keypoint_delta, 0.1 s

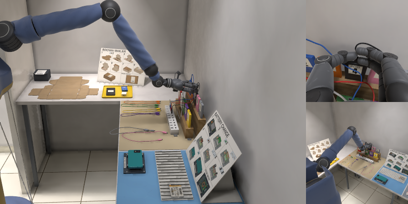R 304 762 1918, 97 19 17, 18 -3 -98, 0, tips 0 -11 159, 15 6 158, -15 13 161. Base. Camera 1012, 1 42 91, 100 -3 0

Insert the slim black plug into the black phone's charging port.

R500500500500500505502499496t500502497i500503500m500496497 B500500500
